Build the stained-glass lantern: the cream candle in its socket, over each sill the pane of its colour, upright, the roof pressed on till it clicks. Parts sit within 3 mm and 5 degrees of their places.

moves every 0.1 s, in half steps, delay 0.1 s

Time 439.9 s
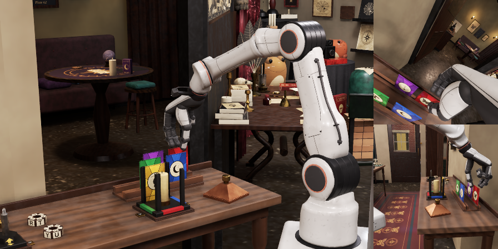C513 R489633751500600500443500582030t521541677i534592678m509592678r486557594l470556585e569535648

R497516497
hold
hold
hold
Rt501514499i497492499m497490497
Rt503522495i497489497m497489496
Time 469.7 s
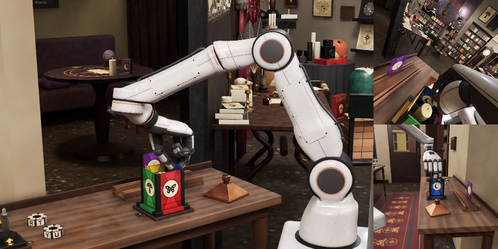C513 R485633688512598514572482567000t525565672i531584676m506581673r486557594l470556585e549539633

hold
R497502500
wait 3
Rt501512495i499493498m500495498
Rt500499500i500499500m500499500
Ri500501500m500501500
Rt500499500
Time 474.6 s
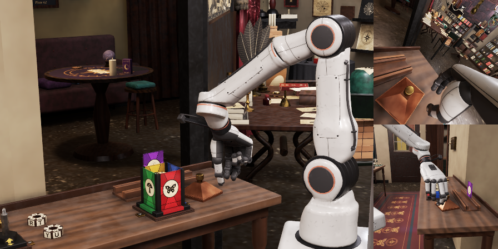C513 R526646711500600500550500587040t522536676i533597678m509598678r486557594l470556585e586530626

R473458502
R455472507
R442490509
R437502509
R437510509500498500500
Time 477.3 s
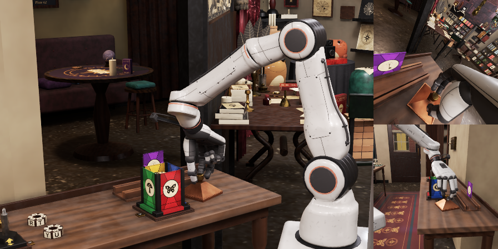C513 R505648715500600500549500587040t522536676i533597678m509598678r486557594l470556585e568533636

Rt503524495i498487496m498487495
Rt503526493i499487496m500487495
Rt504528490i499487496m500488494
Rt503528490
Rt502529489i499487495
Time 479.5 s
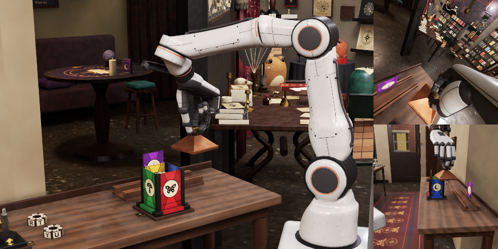C513 R497607706500600501559499581013t524552675i532590676m505584673r486557594l470556585e572532631

R429504423499512499500
R429506420500512500500
R432506426500510500500
R438508431497508500500
R459516456
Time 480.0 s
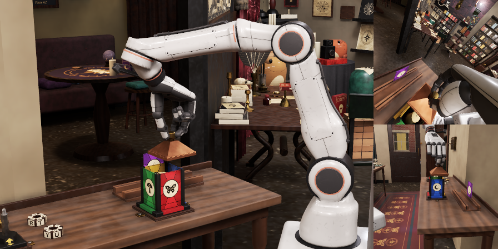C513 R480607687501600502567497574013t524552675i532590676m505584673r486557594l470556585e557535631

R478522480
R491520495499500501500
R496514496
R497508497
hold
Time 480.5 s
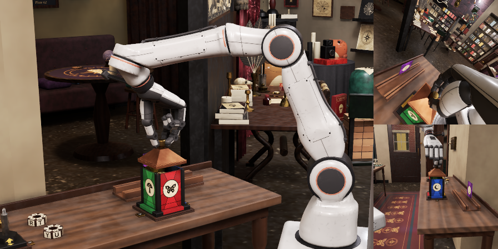C513 R476611682501600501568499573013t524552675i532590676m505584673r486557594l470556585e555536631

hold
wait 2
R499512499501500499500
R499524499
R497528497
R496524499
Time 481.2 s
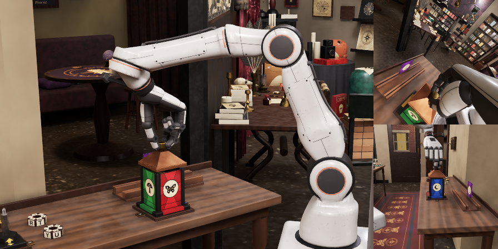C513 R476614682501600502568498573013t524552675i532590676m505584673r486557594l470556585e555536631

hold
hold
hold
R497502497
hold
hold
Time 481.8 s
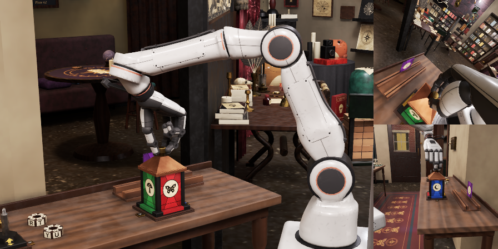C513 R476616682501600502568498573013t524552675i532590676m505584673r486557594l470556585e555537631

R497510500
R497518500
R496524499
R496530499
R499538499
R499540499
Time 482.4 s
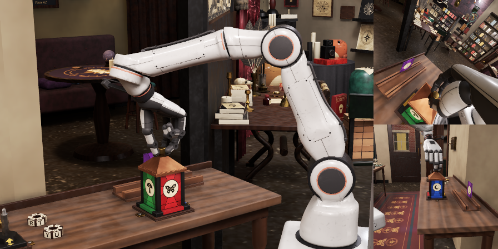C513 R476617682500600502568498573013t524553675i532590676m505584672r486557594l470556585e554536631

R497540500
R497540500498502496500t501522492
Ri499488496m501493498
hold
R499536499
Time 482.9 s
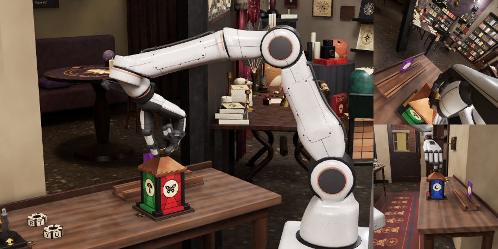C513 R476618682501600503568498573013t524552675i532589675m505584671r486557594l470556585e554537631

R499524499
R499514499
R499504499
R499498499
R497498500
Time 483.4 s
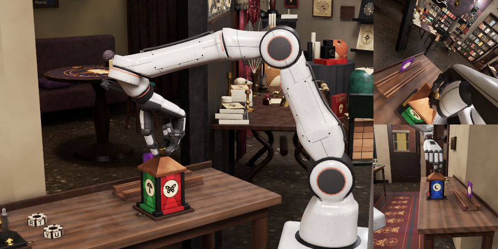C513 R476617682502600502568497573013t524552675i533590676m505584672r486557594l470556585e554537631

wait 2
Rt500512496i499494498m500496498
Rt500501500i500499500m500499500
Rt500499500i500501500m500501500
Rt500499500i500502500m500502500
Rt500499499i500502500m500503500
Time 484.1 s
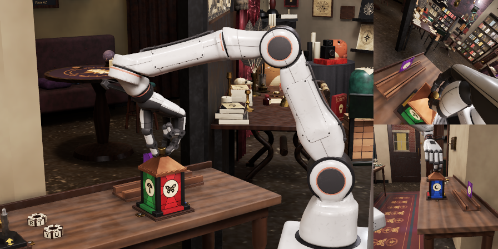C513 R476617682502600502568498573017t524550676i533591676m505585673r486557594l470556585e554537632

Rt500498499i500503500m500503500
Rt499486500i500510501m501512503
Rt498484501m503515504
Ri500507502m503512504
Ri500501501m503504502
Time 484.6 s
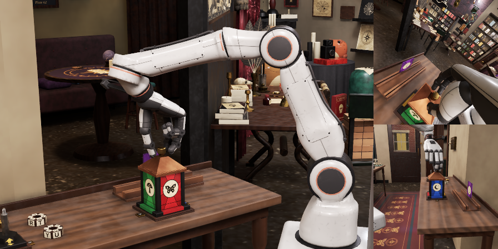C513 R476617682502600502568497573043t522536676i533601677m507600676r486557594l470556585e554537632

Ri500498501m501499501
Rm501498501
hold
hold
R499482499
R500460497
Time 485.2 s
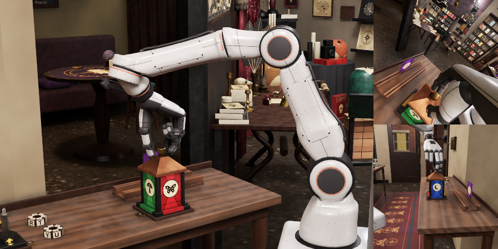C513 R476617682502600502568497573046t522533676i533600678m509600678r486557594l470556585e554537631

R504436496
R512428490
R536440479
R558458470
R569478464
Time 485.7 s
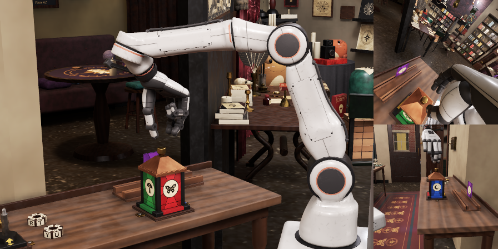C513 R480601680501600502568498573046t522533676i533600678m509600678r486557594l470556585e560534630

R567490464
R550498473
R529500483
R512502490
hold
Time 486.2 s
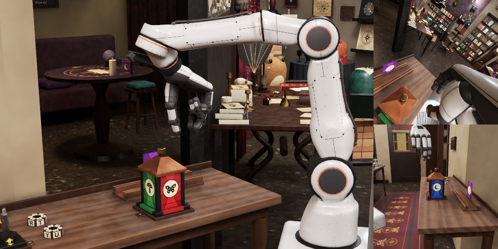C513 R496597673501600502568498573046t522533676i533600678m509600678r486557594l470556585e577531626

hold
R497504500
hold
hold
hold
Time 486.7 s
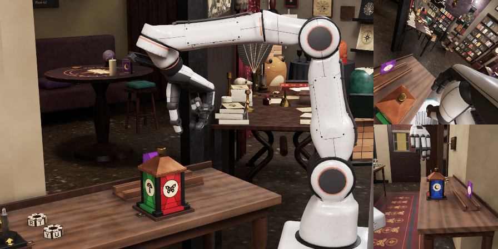C513 R496597673502600502568497573046t522533676i533600678m509600678r486557594l470556585e576531626

hold
hold
hold
hold
hold
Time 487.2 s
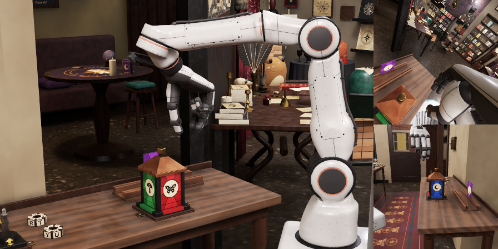C513 R496597673502600502568497573046t522533676i533600678m509600678r486557594l470556585e576531626

hold
hold
hold
hold
hold
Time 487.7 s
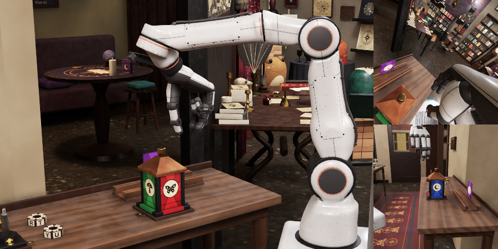C513 R496597673502600502568497573046t522533676i533600678m509600678r486557594l470556585e576531626

done
